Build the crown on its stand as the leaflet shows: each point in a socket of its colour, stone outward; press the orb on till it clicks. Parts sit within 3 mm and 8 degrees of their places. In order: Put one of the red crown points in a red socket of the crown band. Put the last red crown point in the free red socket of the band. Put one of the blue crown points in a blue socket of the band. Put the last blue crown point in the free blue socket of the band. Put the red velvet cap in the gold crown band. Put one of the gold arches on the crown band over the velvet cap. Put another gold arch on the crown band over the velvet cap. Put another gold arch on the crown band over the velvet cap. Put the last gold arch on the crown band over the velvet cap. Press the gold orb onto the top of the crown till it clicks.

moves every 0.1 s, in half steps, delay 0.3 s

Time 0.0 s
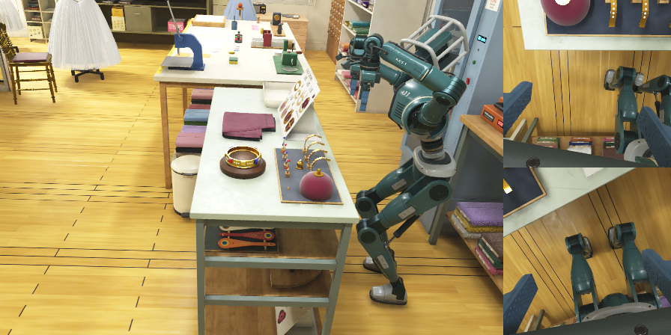C529 R621645708501600500520500598110e639622774 L607625610499600500521500598110e671602586

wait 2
B500502500
B500503500
B500505501
B500507501
B499509501
B499510501
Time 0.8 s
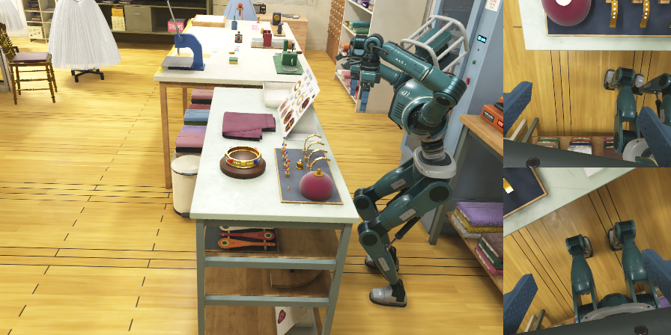C529 R621645707500600500520500598110e639622773 L606625609499600500521500598110e671602586

B499511502
B500513502
B499515502
B499517502
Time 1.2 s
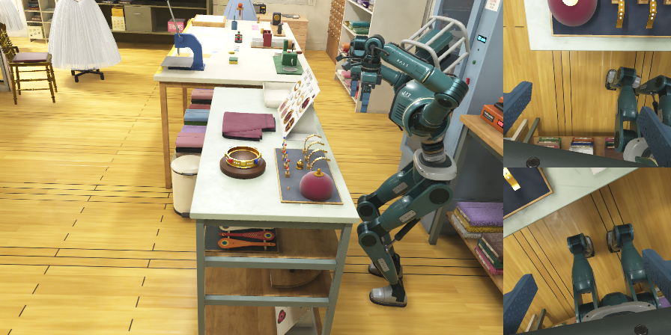C529 R621645703500600500520500598110e638622770 L606625605499600500521500598110e671602582

B499518502
B499519503
B499520503
B499522503
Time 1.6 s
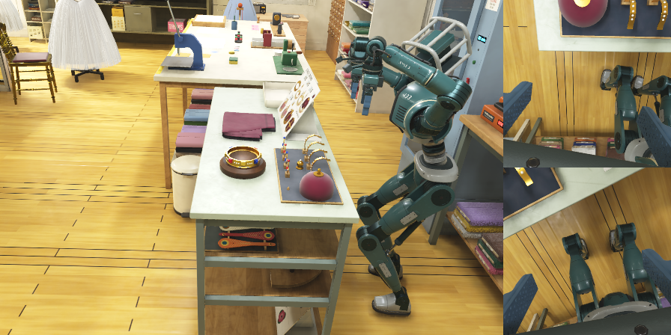C529 R620645696500600500519500598110e637622763 L606625597499600500520501598110e671602575

B499524503
B499526503
B498527503
B498527504
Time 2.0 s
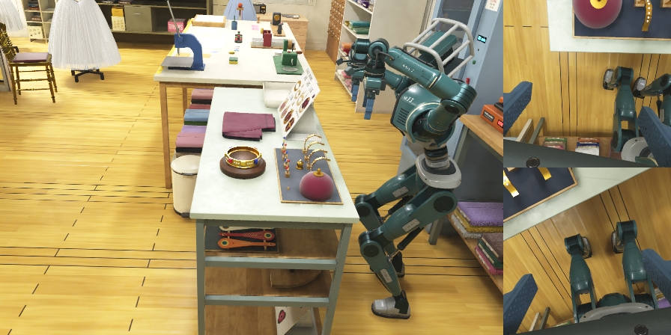C529 R618645685501600500518500598110e634622751 L605625586499600500519501598110e670602564

B498528504
B499530504
B499532504
B498533505
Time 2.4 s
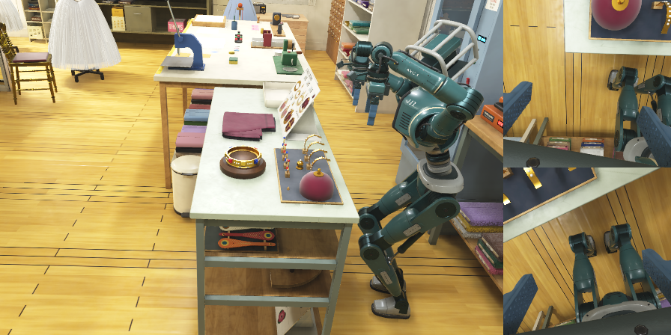C529 R617645672500600500517500599110e632622738 L605625574499600500518501598110e670602552

B498533505
B498534504
B498535504
B498536505
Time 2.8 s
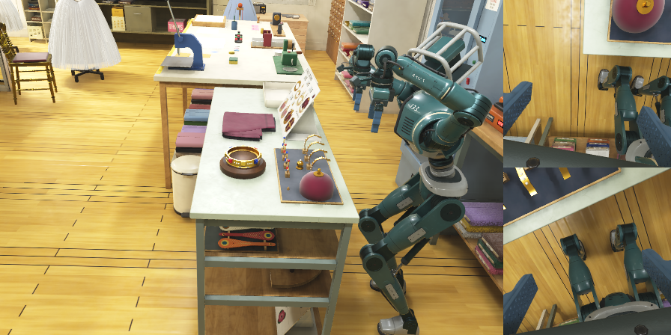C529 R615645657500600500516500599110e629622724 L604625558499600500517500599110e670602538

B498537505
B498538505
B498539505
B498539505
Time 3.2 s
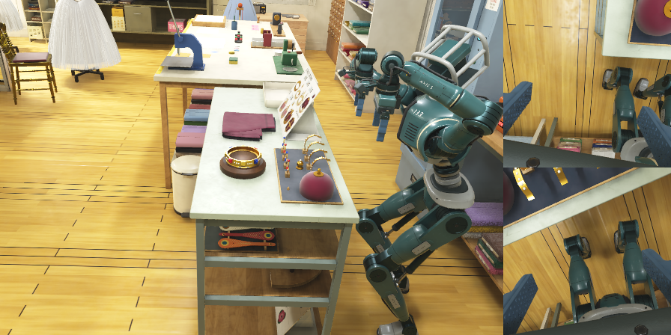C529 R613645643500600500514500599110e627622712 L604625544499600500515500599110e670602526

B498539505
B498540505
B498540506
B498541506
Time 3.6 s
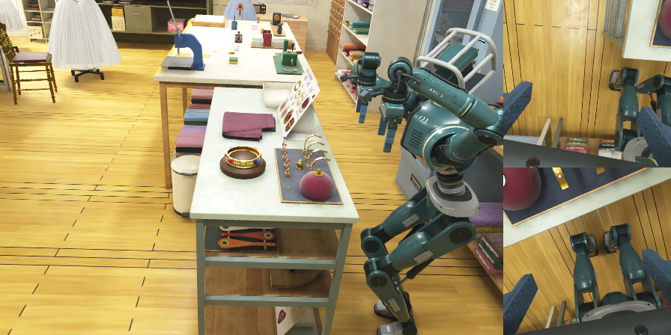C529 R611645625501600500513500599110e624622694 L604625526499600500514500599110e670602509

B497541505
B497542505
B498541506
B498542506
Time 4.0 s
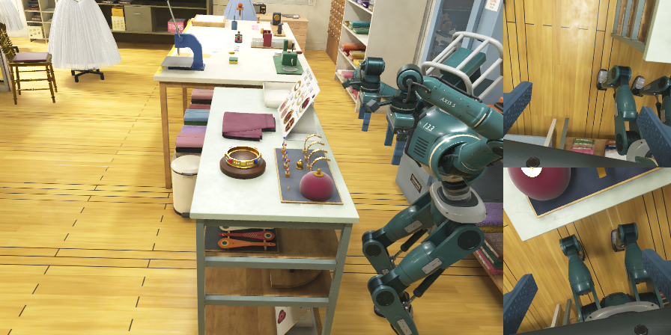C529 R610645606501600500511500599110e622622675 L604625507499600500512501599110e670602491

B498542505
B498542505
B498542506
B497541506
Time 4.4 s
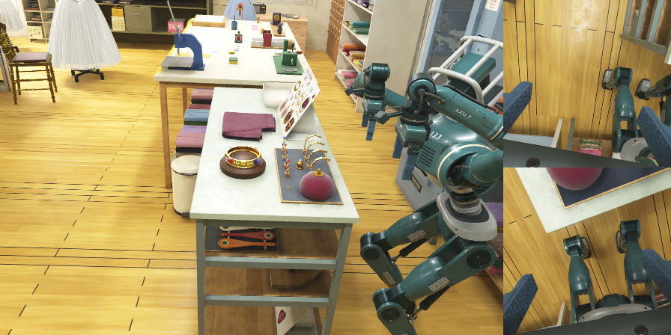C529 R609645586501600500510500600110e619622656 L604625487499600500511500599110e671602473

B497541505
B498540505
B498541505
B498540506
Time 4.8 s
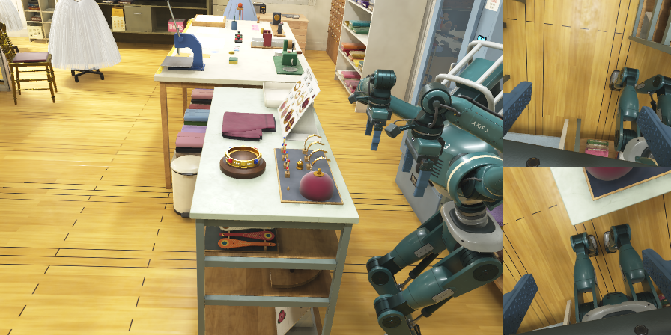C529 R608645565501600500508500600110e617622632 L605625465499600500509500600110e672602450

B498540506
B498539505
B498539505
B498537505
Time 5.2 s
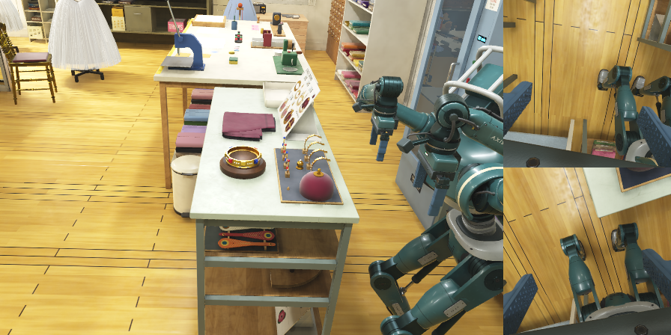C529 R607645548501600500506500600110e616622618 L606625449499600500507500600110e673602436

B498537505
B498537504
B498536505
B498534505
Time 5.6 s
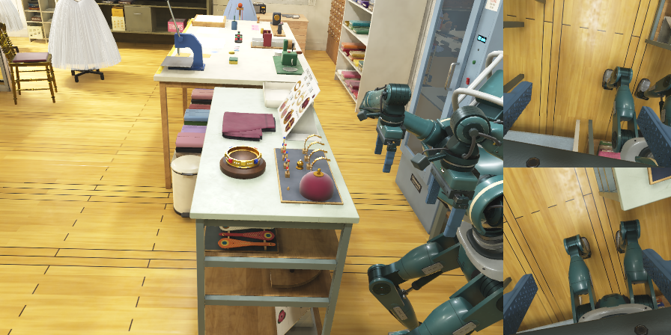C529 R607645528500600500505500600110e614622596 L608625429499600500506500600110e675602416

B498533504
B498533504
B498532504
B498530504
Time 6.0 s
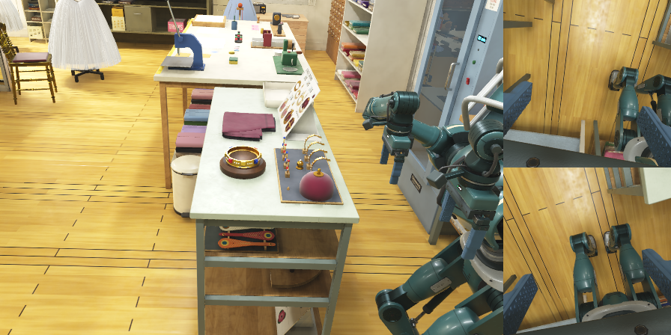C529 R607645514500600500503500600110e614622584 L609625415499600500505500600110e677602404

B499529504
B499528504
B499527504
B498525503
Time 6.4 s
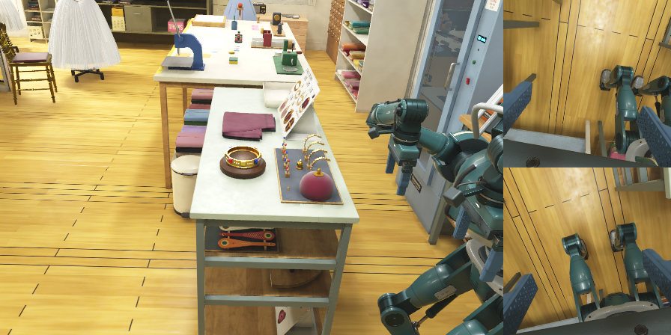C529 R608645500500600500502500600110e613622569 L611625400499600500503500600110e678602390

B498524503
B499522503
B499521503
B499519503
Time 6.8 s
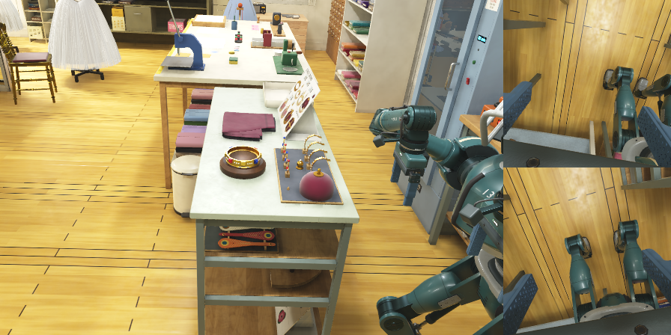C529 R608645487501600500501500600110e613622557 L612625388499600500502500600110e680602378

B499518502
B499516502
B499515502
B500514502
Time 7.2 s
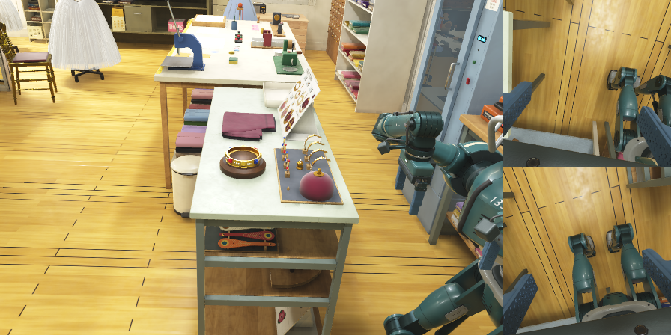C529 R608645477500600500500500600110e612622545 L613625377499600500501500600110e681602367

B500512501
B499510501
B499508501
B500507501
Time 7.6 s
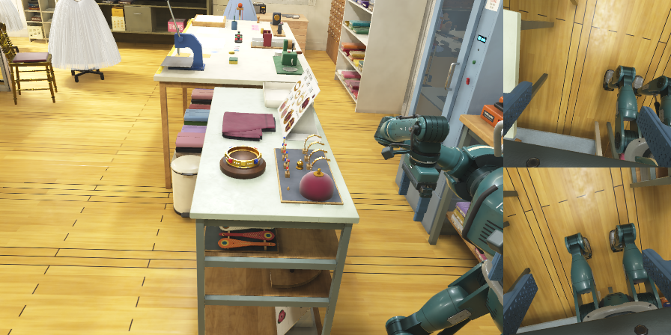C529 R609645470500600500500500600110e612622538 L614625371499600500501500600110e682602361

B500505501
B500504501
hold
B501501499
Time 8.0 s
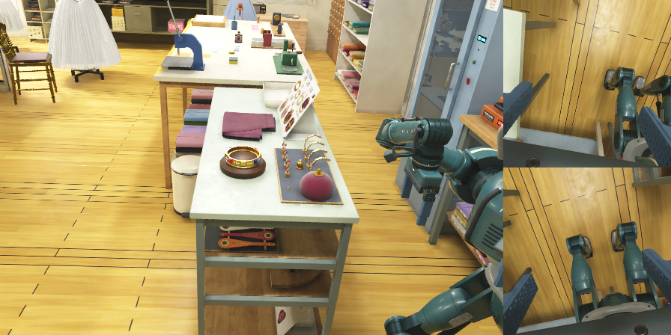C529 R609645467500600500499500600110e612622536 L614625368499600500501500600110e682602358

B506501497
B514502493
B522504489
B530505486
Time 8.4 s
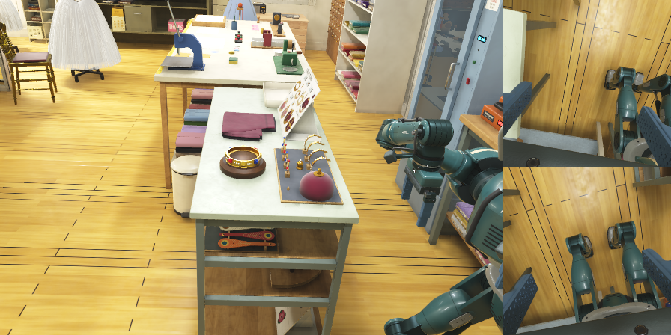C529 R608645467500600500500500600110e612622535 L614625367499600500501500600110e681602357

B536506483
B543507479
B549508476
B554508474
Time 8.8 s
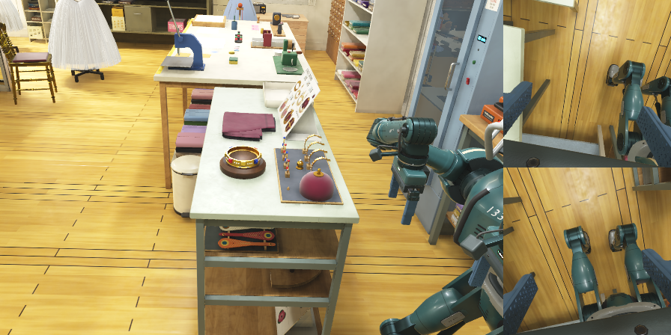C529 R598645468500600500503500600110e605622536 L600625369499600500504500600110e671602356

B558509472
B563510469
B566510468
B568510467
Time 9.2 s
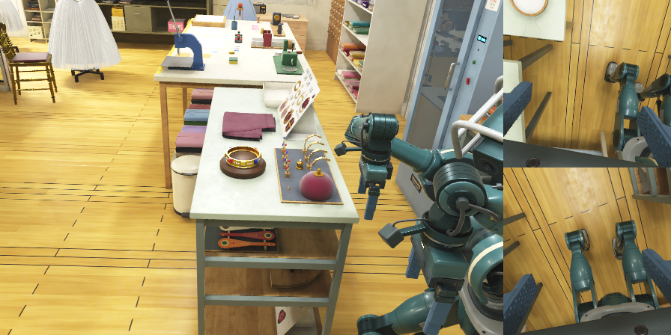C529 R573645473500600500511500599110e584622540 L567625374499600500513500599110e633602356

B571510466
B572511465
B572511465
B571510465
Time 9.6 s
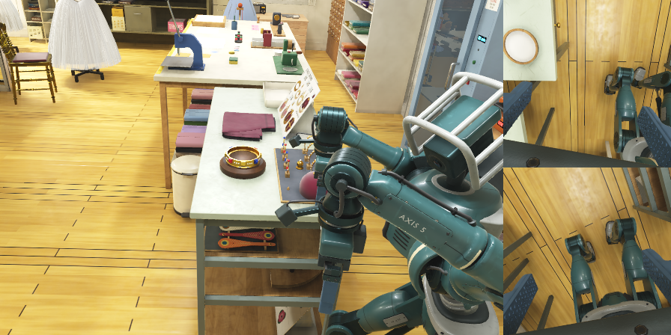C529 R548645480500600500520500598110e568622545 L533625382499600500521500598110e603602358

B570510466
B568510467
B565510468
B561509470
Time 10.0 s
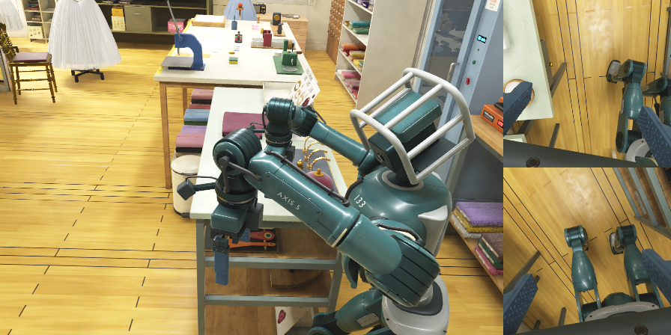C529 R514645494501600500531500595110e539622557 L488625398499600500532500595110e550602367

B557509473
B552508475
B546507477
B540507480
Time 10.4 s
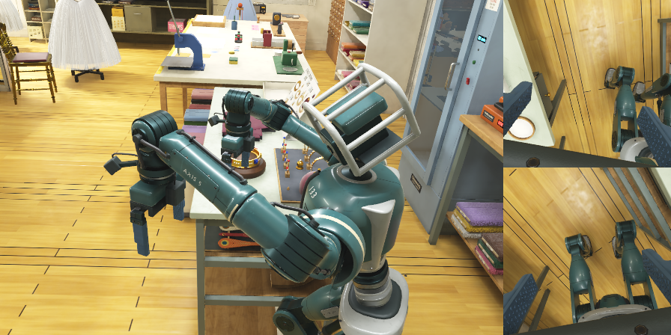C529 R490645507501600500540500592110e521622567 L455625413499600500541501591110e514602377

B533506484
B526504487
B519503491
B512502494
